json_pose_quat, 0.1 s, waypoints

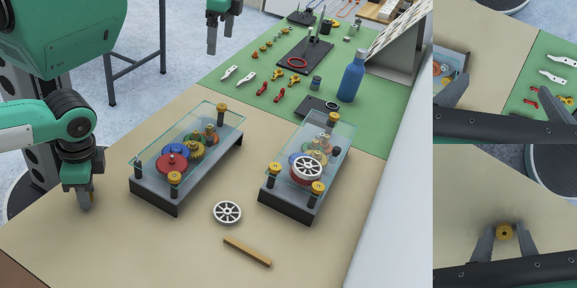R 397 -266 15, -1 0 -100, -63 78 1, 35. L 423 194 202, 1 0 -100, -18 98 -1, 110. Base. Camera 843 -570 605, -35 67 -65, 85 52 9
{"right": {"position": [0.397, -0.266, 0.015], "rotation": [0.007, 0.333, -0.943, -0.002], "gripper": 0.035}, "left": {"position": [0.423, 0.194, 0.202], "rotation": [0.007, -0.090, 0.996, -0.003], "gripper": 0.110}, "base": [0.000, 0.000, 0.000]}

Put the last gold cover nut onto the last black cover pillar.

{"right": {"gripper": 0.000}, "left": {"position": [0.423, 0.193, 0.202], "rotation": [0.003, -0.091, 0.996, -0.002]}}
